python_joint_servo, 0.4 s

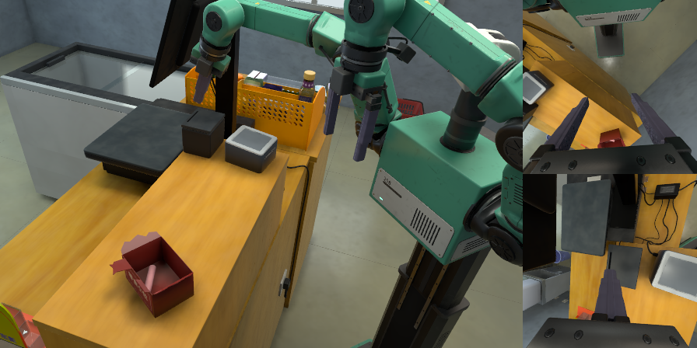R joints 151 -12 116 86 29 70 76, 445 -457 150, 13 -32 -94, -69 65 -32, 0. L joints 156 5 -98 70 153 -110 71, 331 -32 250, 0 0 -100, 0 100 0, 80. Torso joints 915. Camera 767 446 628, -40 -70 -60, -89 45 7
right.servo_j([2.628, -0.210, 2.024, 1.500, 0.500, 1.222, 1.322])
right.gripper.move(0.000)
left.servo_j([2.717, 0.093, -1.715, 1.214, 2.679, -1.919, 1.244])
left.gripper.move(0.080)
torso.move(0.915)

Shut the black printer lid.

right.servo_j([2.684, -0.239, 1.993, 1.354, 0.446, 1.492, 1.363])
right.gripper.move(0.056)
left.servo_j([2.713, 0.087, -1.716, 1.206, 2.676, -1.919, 1.242])
